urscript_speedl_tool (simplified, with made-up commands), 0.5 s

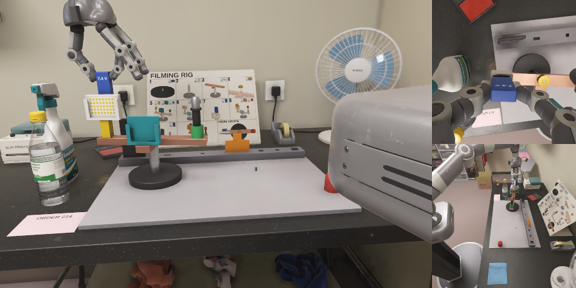R -284 39 741, 5 99 16, 100 -4 -8, 28, tips 0 -28 176, 30 95 176, 0 24 178, -30 98 175. Camera 330, -1 30 95, 100 2 0

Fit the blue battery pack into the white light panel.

speedl(in_tool([-0.004, -0.001, 0.024, 0.00, 0.00, 0.00]), a=5)
rq_move(232)
set_thumb([0.000, 0.000, 0.000])
set_index([0.000, 0.000, 0.000])
set_middle([0.000, 0.000, 0.000])
set_ring([0.000, 0.000, 0.000])
